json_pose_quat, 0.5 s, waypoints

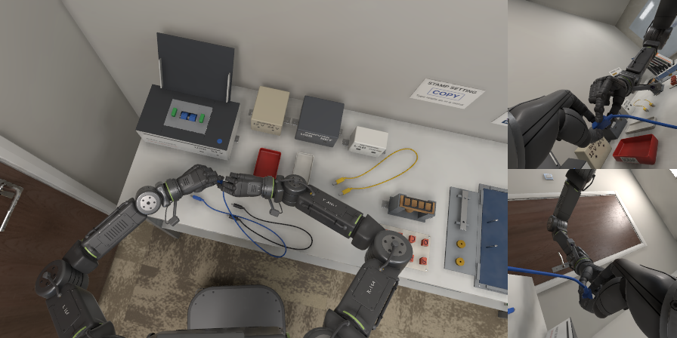R 497 -2 159, 39 78 -48, -29 60 74, 5, tips 13 27 104, 13 51 105, 5 38 53, -8 35 48, -18 35 43. L 512 10 160, 27 -69 -67, -28 61 -74, 3, tips 12 -28 105, 13 -49 106, 5 -38 53, -8 -36 47, -18 -35 43. Base. Camera 218 -74 1159, 31 -2 -95, -4 -100 1
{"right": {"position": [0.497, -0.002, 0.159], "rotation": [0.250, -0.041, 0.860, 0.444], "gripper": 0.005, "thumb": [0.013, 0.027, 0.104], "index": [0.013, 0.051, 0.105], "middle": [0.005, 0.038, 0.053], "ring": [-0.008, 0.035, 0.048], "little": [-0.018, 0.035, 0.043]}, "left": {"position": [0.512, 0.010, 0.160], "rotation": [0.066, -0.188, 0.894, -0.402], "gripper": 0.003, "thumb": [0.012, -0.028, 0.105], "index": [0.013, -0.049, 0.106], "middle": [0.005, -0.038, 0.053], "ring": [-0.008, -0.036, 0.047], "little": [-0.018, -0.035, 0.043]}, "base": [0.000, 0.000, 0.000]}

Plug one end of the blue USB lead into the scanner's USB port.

{"right": {"gripper": 0.000, "thumb": [0.015, 0.048, 0.096], "index": [0.017, 0.031, 0.097], "middle": [0.005, 0.038, 0.052], "ring": [-0.008, 0.036, 0.047], "little": [-0.018, 0.034, 0.044]}, "left": {"position": [0.512, 0.009, 0.160], "gripper": 0.011, "thumb": [0.013, -0.023, 0.105], "index": [0.013, -0.056, 0.105], "middle": [0.006, -0.035, 0.058], "ring": [-0.008, -0.034, 0.054], "little": [-0.018, -0.033, 0.048]}}
